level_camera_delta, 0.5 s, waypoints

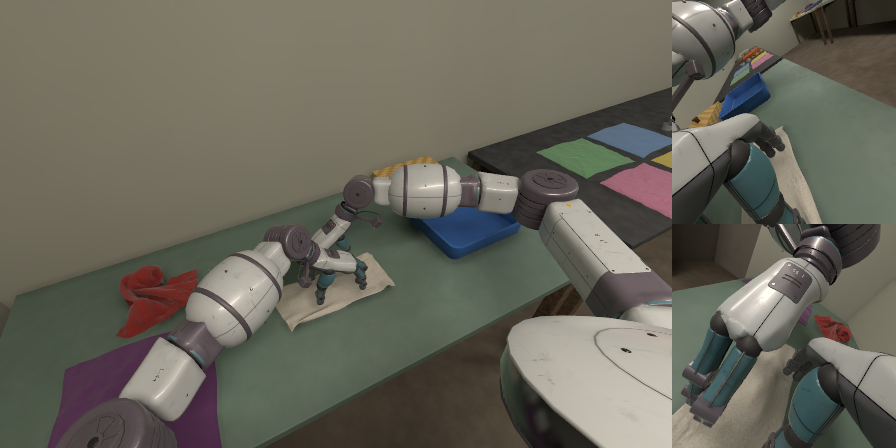R -58 722 652, 0 100 1, -91 1 -42, 105, tips 21 -5 153, 30 120 154, 6 121 155. L -25 720 557, 0 100 0, -91 0 -42, 105, tips 21 5 153, 30 -121 155, 6 -120 154. Base. Camera 773, -4 65 76, 100 5 0

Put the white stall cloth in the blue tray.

R500530500500500500501t500500500i500499500m500500500 L500531500500500500499t500499500i500501500m500500500 B500500500
